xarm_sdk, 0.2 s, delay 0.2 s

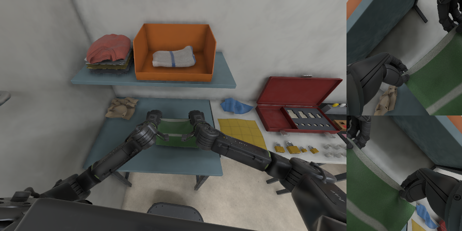R 529 -33 946, 45 10 -88, 86 20 47, 2, tips 13 36 102, 18 50 105, 4 51 105, -11 45 102, -23 46 92. L 513 128 944, 47 0 -88, -88 1 -47, 2, tips 13 -36 102, 18 -50 105, 3 -51 105, -11 -45 102, -23 -47 92. Base. Head 7 50. Camera 130 10 1455, 63 8 -77, 12 -99 0
right.set_servo_cartesian([528.8, -33.3, 945.6, 152.3, 0.2, 102.8])
right.set_gripper_position(21)
right.move_thumb(13.5, 35.8, 102.4)
right.move_index(17.7, 50.1, 105.4)
right.move_middle(3.8, 50.7, 105.4)
right.move_ring(-10.6, 44.5, 102.4)
right.move_little(-22.9, 46.2, 92.1)
left.set_servo_cartesian([512.7, 128.1, 944.4, -152.1, 0.4, -90.6])
left.set_gripper_position(22)
left.move_thumb(13.4, -36.1, 102.3)
left.move_index(18.1, -50.5, 105.2)
left.move_middle(3.0, -51.1, 104.9)
left.move_ring(-10.7, -45.3, 101.8)
left.move_little(-23.2, -46.7, 91.9)
base.move(0.0, 0.0, 0.0)
head.move(7.0, 50.4)

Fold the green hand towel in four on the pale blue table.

right.set_servo_cartesian([489.6, -34.3, 988.9, 142.4, 0.1, 102.5])
right.set_gripper_position(0)
right.move_thumb(14.5, 46.6, 97.5)
right.move_index(17.2, 40.4, 101.9)
right.move_middle(3.9, 44.9, 103.0)
right.move_ring(-10.6, 44.3, 102.4)
right.move_little(-22.8, 46.1, 92.1)
left.set_servo_cartesian([471.2, 127.0, 988.3, -142.5, 0.3, -88.9])
left.set_gripper_position(0)
left.move_thumb(14.2, -47.1, 97.7)
left.move_index(17.4, -41.0, 101.8)
left.move_middle(3.2, -47.0, 103.1)
left.move_ring(-10.7, -46.0, 101.7)
left.move_little(-23.1, -46.6, 91.9)
base.move(-0.1, 0.1, 0.0)
